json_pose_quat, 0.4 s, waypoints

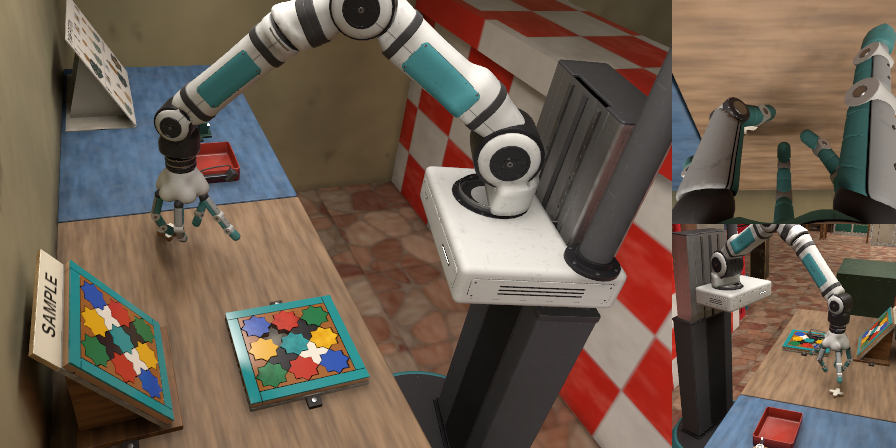R 651 -105 72, -1 0 -100, 61 79 0, 43, tips 0 -30 147, 110 -35 132, 18 24 146, -17 24 146, -112 -37 129. Base. Camera 463 877 814, -11 -80 -58, -99 6 10
{"arm": {"position": [0.651, -0.105, 0.072], "rotation": [0.004, -0.320, -0.947, 0.001], "gripper": 0.043, "thumb": [0.000, -0.030, 0.147], "index": [0.110, -0.035, 0.132], "middle": [0.018, 0.024, 0.146], "ring": [-0.017, 0.024, 0.146], "little": [-0.112, -0.037, 0.129]}, "base": [0.000, 0.000, 0.000]}

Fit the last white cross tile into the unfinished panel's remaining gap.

{"arm": {"position": [0.699, -0.159, 0.057], "rotation": [-0.001, -0.337, -0.941, 0.001], "index": [0.112, -0.037, 0.129], "little": [-0.113, -0.037, 0.130]}}
